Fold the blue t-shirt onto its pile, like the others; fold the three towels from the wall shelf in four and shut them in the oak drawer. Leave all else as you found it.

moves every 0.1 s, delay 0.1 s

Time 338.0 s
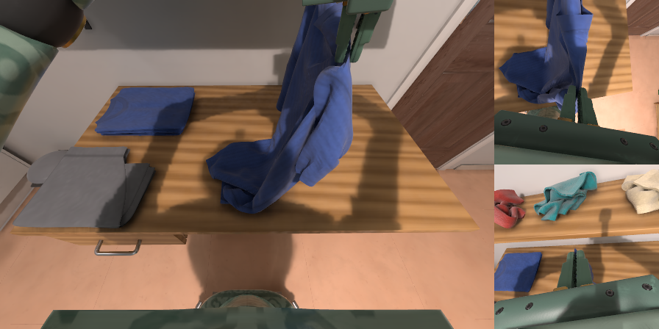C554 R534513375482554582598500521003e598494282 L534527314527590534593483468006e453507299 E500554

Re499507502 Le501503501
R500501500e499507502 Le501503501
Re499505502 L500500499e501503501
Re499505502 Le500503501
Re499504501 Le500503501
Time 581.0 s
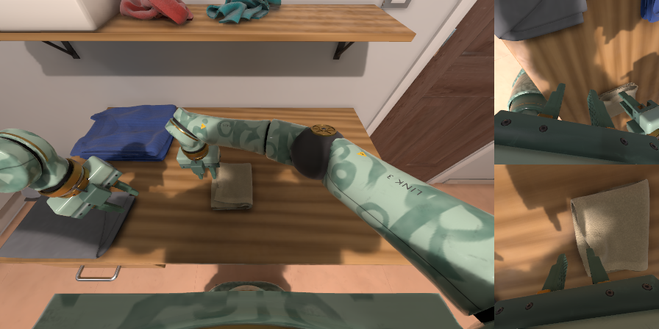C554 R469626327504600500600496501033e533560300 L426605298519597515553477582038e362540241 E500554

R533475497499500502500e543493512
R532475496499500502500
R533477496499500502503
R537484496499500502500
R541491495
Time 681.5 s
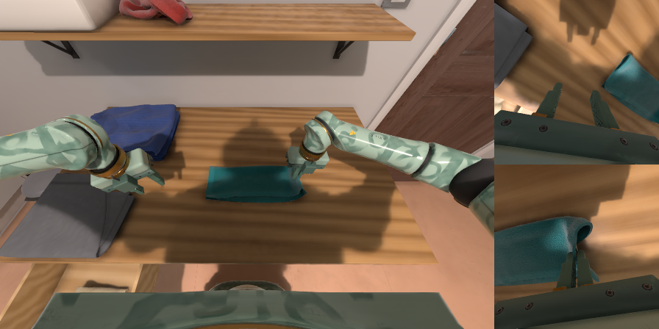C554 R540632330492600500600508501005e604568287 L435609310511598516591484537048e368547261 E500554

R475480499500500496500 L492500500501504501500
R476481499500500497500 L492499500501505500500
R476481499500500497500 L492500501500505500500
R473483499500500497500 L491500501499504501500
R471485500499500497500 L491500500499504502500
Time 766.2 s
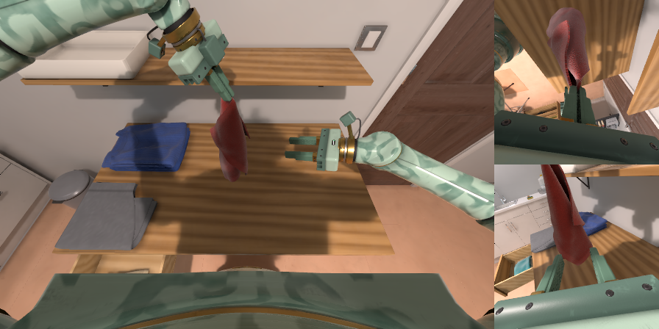C554 R529598334411531533535500594045e624573261 L490562342544590506545472585002e405527303 E500554

hold
hold
hold
hold
hold
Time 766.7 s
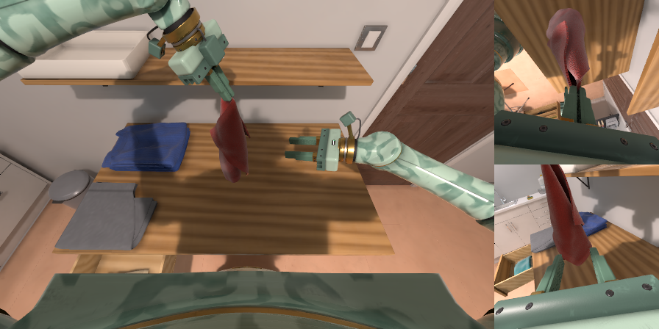C554 R529598334411531533535500594045e624573261 L490562342544590506545472585002e405527303 E500554

hold
hold
hold
hold
hold
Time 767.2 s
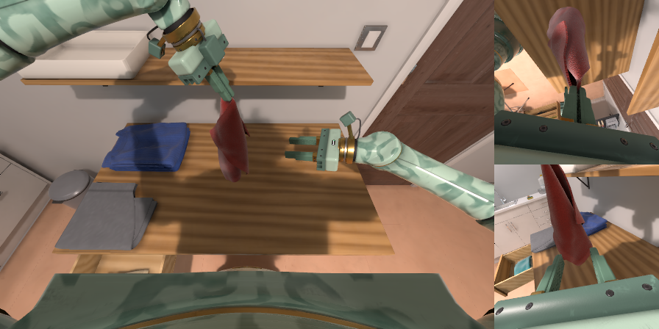C554 R529598334411531533535500594045e624573261 L490562342544590506545472585002e405527303 E500554

hold
R494499500503505501496
R488499499506510503492
R488499498507511503500
R491500498506510503500
R490498498506508503496
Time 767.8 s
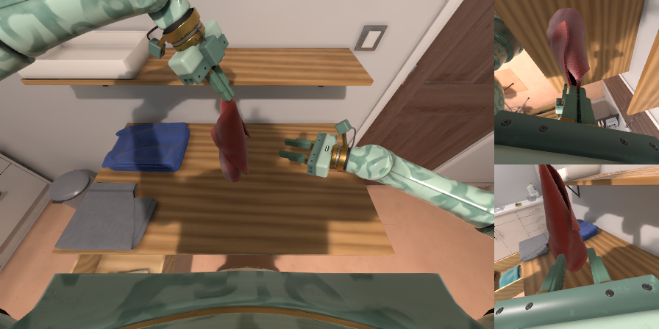C554 R525598334415526547547494588037e625573260 L490562342544590506545472585002e405527303 E500554

R487497497507507504500
R487498498507509504497
R483500504508512502500
R478501513509515499497
R474501518509515498500
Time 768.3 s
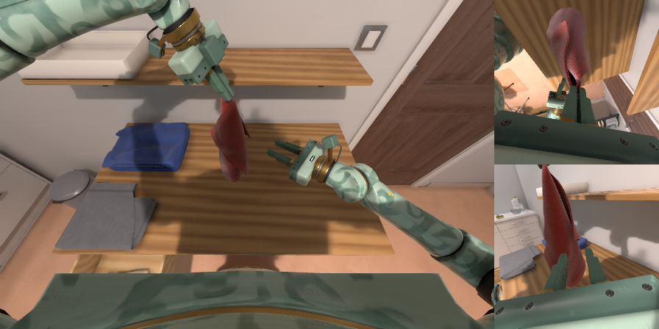C554 R517597335424513563562486577027e613592251 L490561342544590506545472585002e405527303 E500554

R474501517509514498500e423545478
R482501511506510499500 Le500497500
hold
hold
hold
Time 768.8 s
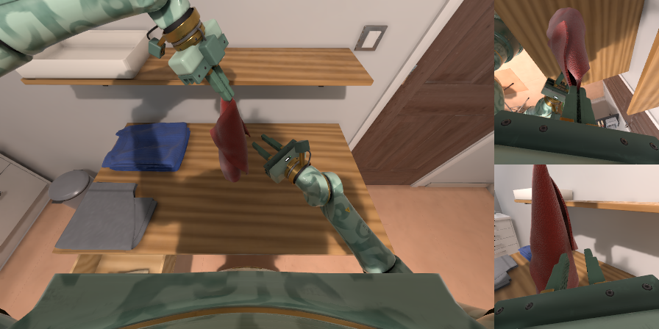C554 R508597340436507577574477564027e584611242 L490561342544590506545472585002e405526303 E500554

hold
hold
hold
hold
hold
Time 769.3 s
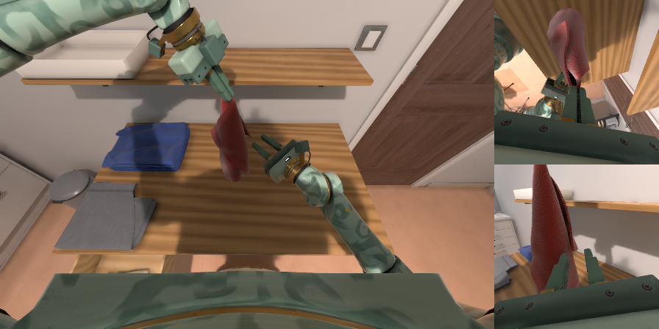C554 R508597340436507577574477564027e584611242 L490561342544590506545472585002e405526302 E500554

hold
hold
hold
hold
hold
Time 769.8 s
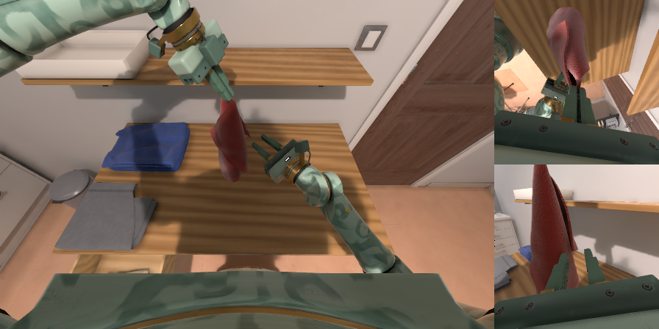C554 R508597340436507576574477564027e584611242 L490561342544590506545472585002e405526302 E500554

hold
hold
hold
hold
hold
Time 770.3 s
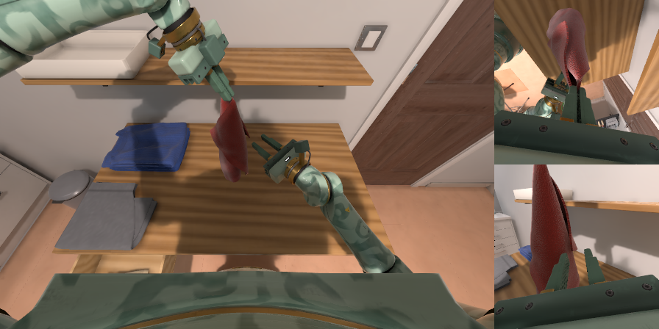C554 R508597340436507576574477564027e584611242 L490561342544590506545472585002e405526302 E500554

hold
hold
hold
hold
hold
hold
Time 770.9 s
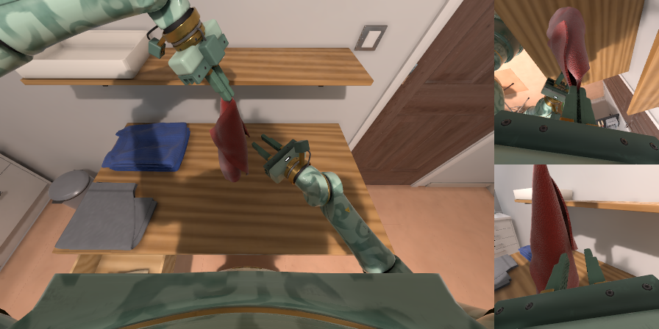C554 R508597340436507576574477564027e584611242 L490561342544590506545472585002e405526302 E500554

hold
R495500504e490503501
R491500508e482505503
R489500509e479505505
R489501509e480504504
R491501508e483502505
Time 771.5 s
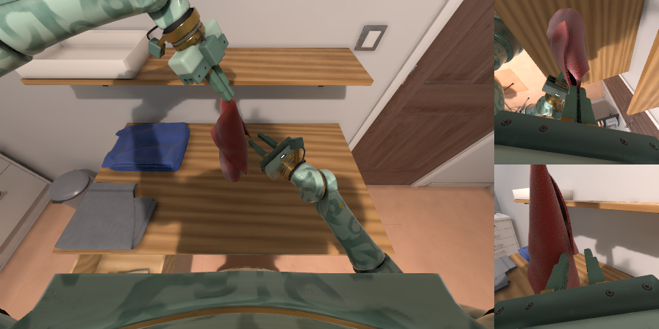C554 R505598343436507576574477564027e578613243 L490561342544590506545472585002e405526302 E500554

R493500508e486501505
R493499508e487501505
R493500507e489501505
R493500507e491501506
R494500507e493500507
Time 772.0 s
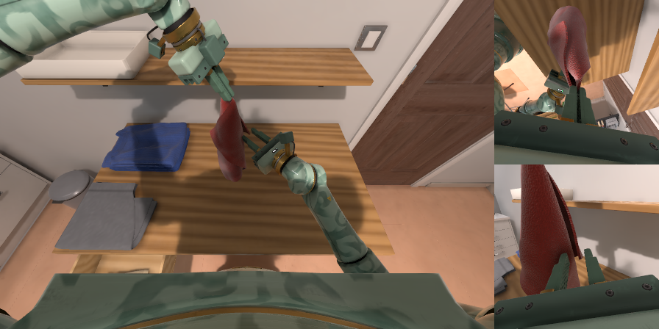C554 R500598348436507576574477564027e570614246 L490562342544590506545472585002e405526302 E500554

R496500504
R499500501
hold
hold
hold
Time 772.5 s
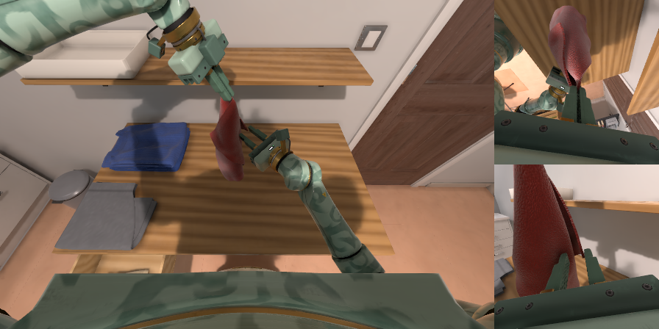C554 R499598350436507577574477564027e568614248 L490561342544590506545472585002e405526302 E500554

hold
hold
hold
hold
hold
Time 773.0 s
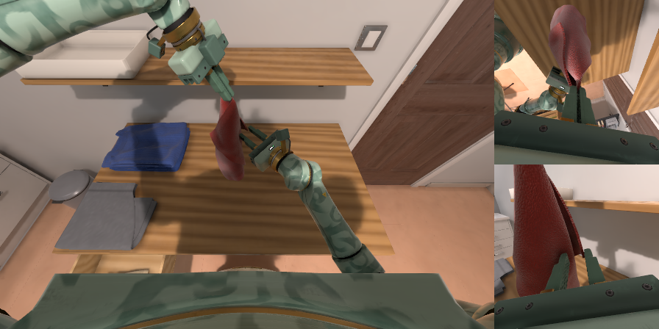C554 R499598350436507577574477564027e568614248 L490561342544590506545472585002e405526302 E500554

hold
hold
hold
hold
hold
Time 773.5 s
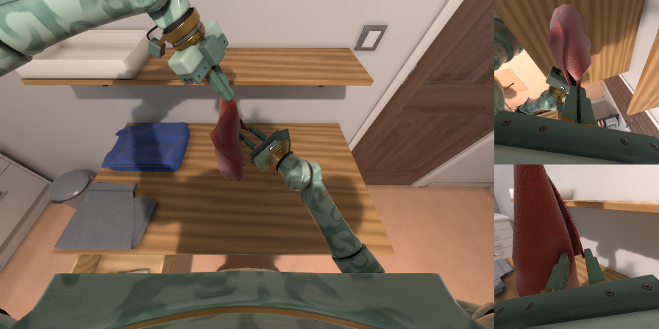C554 R499598350436507577574477564027e568614248 L490561342544590506545472585002e405526302 E500554

R500499499500500500490
R500499499500500500490
R500500500500500500490
R500500500500500500492
R500499500500500500492
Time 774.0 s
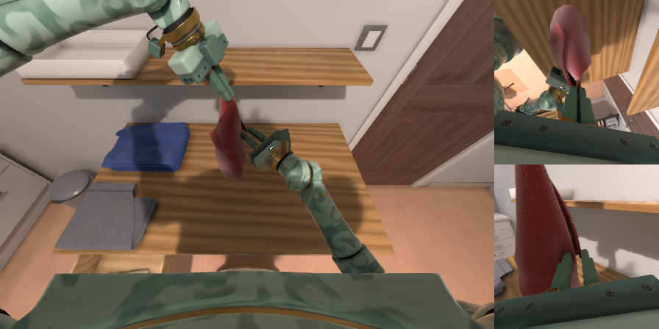C554 R499598350436507577574477564017e568614248 L490561342544590506545472585002e405526302 E500554

R500499499500500500493
hold
R500500499500500500495
hold
hold
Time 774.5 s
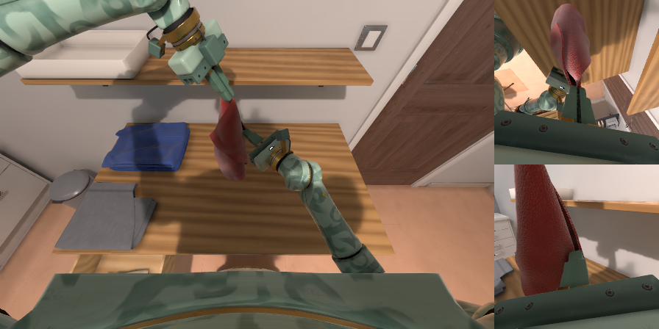C554 R499598350436507577574477564000e568614248 L490561342544590506545472585002e405526302 E500554

hold
hold
hold
hold
hold
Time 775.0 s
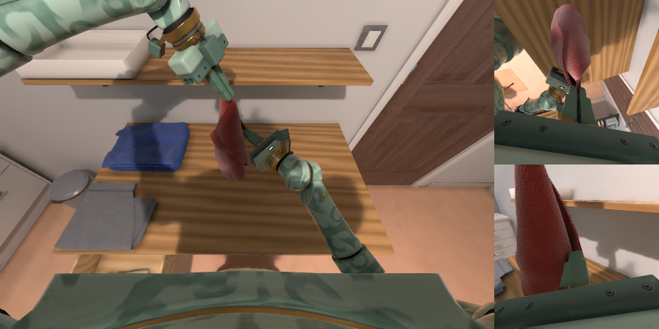C554 R499598350436508577574477564000e568614248 L490561342544590506545472585002e405526302 E500554

hold
hold
hold
hold
hold
